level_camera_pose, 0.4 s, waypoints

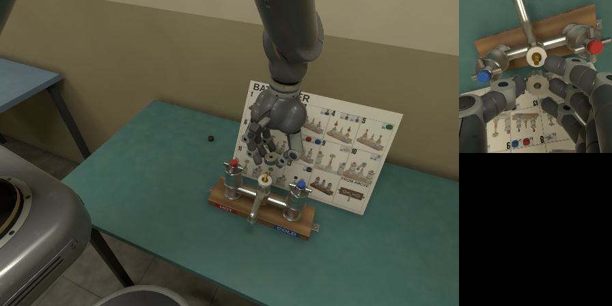R 110 445 448, 0 100 0, -75 0 67, 27, tips 0 -24 176, 30 19 177, 0 27 179, -30 19 177. Camera 661, 1 70 71, 100 -1 0
R528611362500600500425500567027t500500500i500500500m500500500r500500500

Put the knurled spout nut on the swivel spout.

R526615360500600500426500567012t500504499m500495499r500499500
